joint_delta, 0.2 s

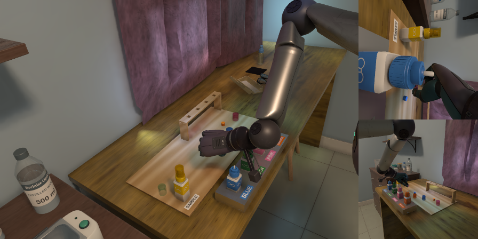R joints 31 87 47 119 7 -75 -111, 523 72 68, 49 -51 -70, 76 65 6, 3, tips 15 34 125, 16 59 127, 6 44 67, -10 42 60, -22 40 54. Torso joints 762. Base. Camera 157 647 635, 54 -65 -54, -81 -59 -9

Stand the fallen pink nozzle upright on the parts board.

R452552509426518478506497t501508498i501492498m500500500r500500500l500501499
